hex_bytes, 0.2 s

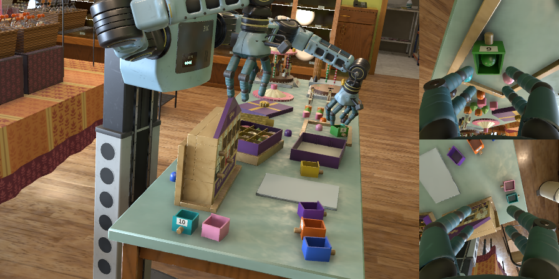R 107 267 1159, -1 100 0, -58 0 -82, 54, tips 19 -35 131, 19 35 131, -19 35 131, -19 -35 131. L 536 524 1938, -12 94 32, -93 0 -36, 49, tips 19 33 131, 19 -32 131, -19 -30 131, -19 30 131. Base. Camera 582, 3 32 95, 100 -9 0

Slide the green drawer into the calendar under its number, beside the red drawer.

8008008008008008008468008008008008008008008008008008008008788027AD7F785E8038CE80080080080080080080080080080080C7FB800800800
